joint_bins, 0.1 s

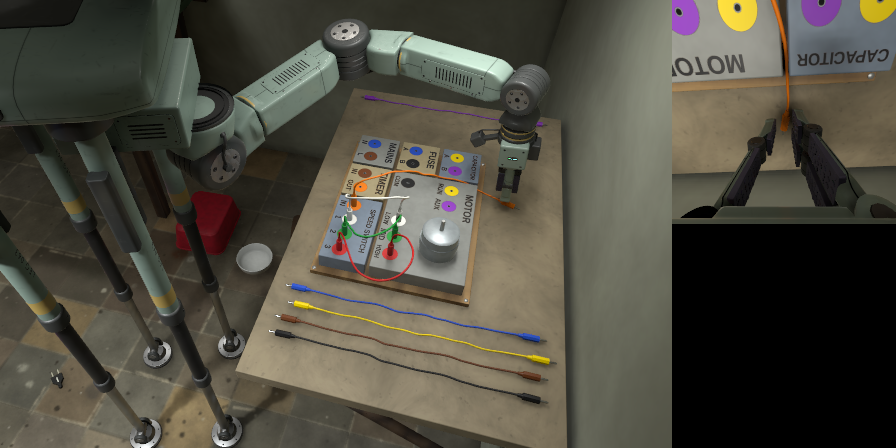R joints -43 100 88 83 82 87 163, 830 1 51, 10 -4 -99, 39 92 0, 20. Torso joints 603. Base. Camera 405 -749 845, 5 65 -76, 100 -8 0

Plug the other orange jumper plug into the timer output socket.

128 128 128 128 128 128 128 42 128 128 128 128
